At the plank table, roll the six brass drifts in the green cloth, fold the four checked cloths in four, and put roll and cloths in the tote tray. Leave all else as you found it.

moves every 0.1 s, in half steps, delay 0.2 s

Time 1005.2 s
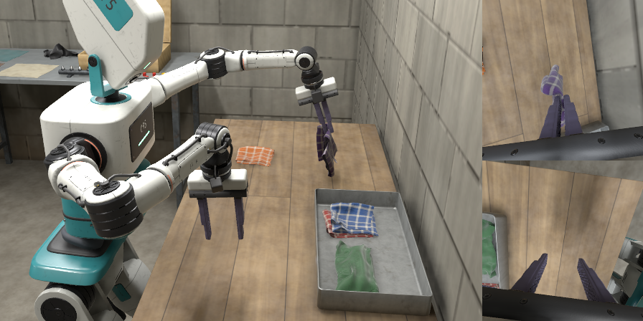C525 R492683541508599513401507509066e447625469 L574676692534594507594467491008e479621704

L527486422499502490500
L527486424499502490500
L526488427499500490500e522490465
L525490425499500490500e522486461
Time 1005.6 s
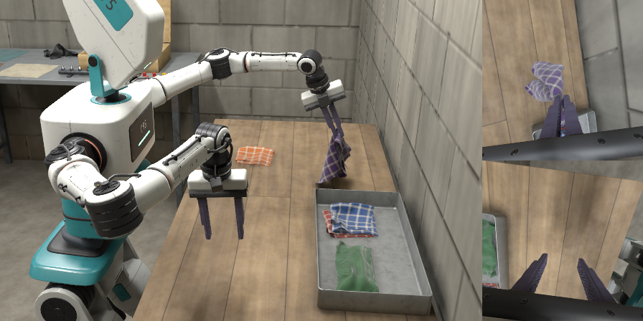C525 R492683541508599513401507509066e447625469 L580673675541591507591460491008e483620698

L527492422499500490500
L529496422499500490500
L527500424499500490500
L529504424499500488500
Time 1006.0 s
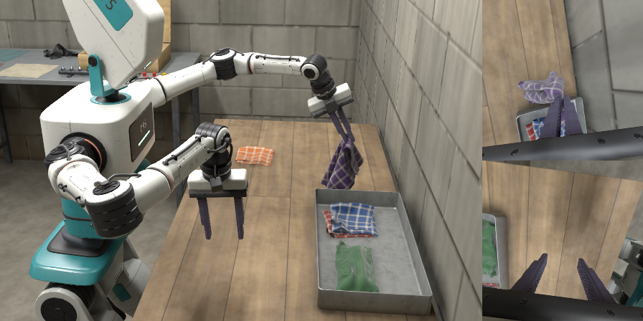C525 R492683541508599513401507509066e447625469 L586670658547588506588453492007e488618690

L529506424499500488500
L529506424499500488500
L528506426499500490500e518504444
L529504424499500488500e515502440
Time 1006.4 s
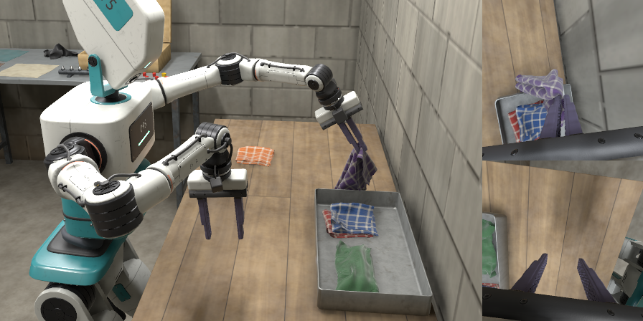C525 R492683541508599513401507509066e447625469 L592671641554584506584446492007e493620679

L529506424499500488500e513508438
L528510430499502488500e513512440
L527514440499502490500
L525520455499500490500
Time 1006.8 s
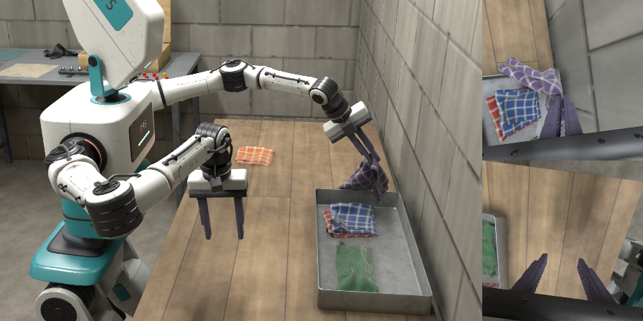C525 R492683541508599513401507509066e447625469 L599672624561579505579439493007e497621665

L522524465499500490500
L521526475499500492500
L518526482499500494500
L515524486499500494500
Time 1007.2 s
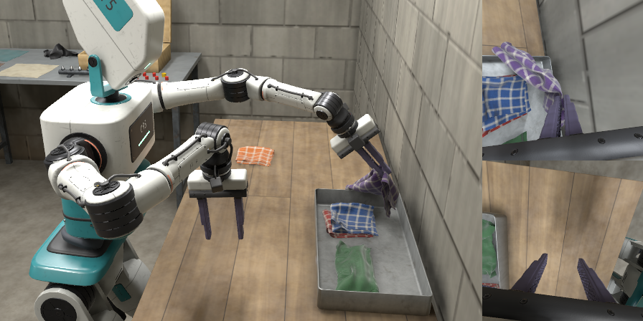C525 R492683541508599513401507509066e447625469 L604677613567574504575434493007e498625655

L511518491
L507510495
hold
hold
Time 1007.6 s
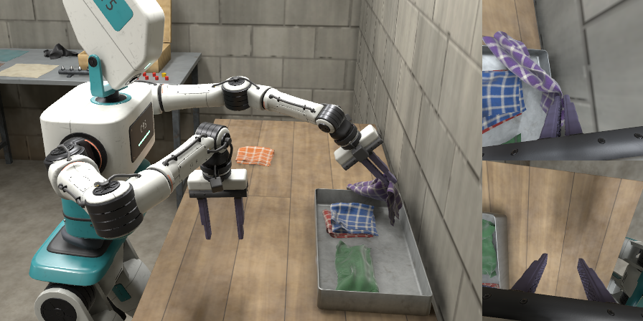C525 R492683541508599513401507509066e447625469 L608682610569572504572431494007e499630650

hold
hold
hold
hold
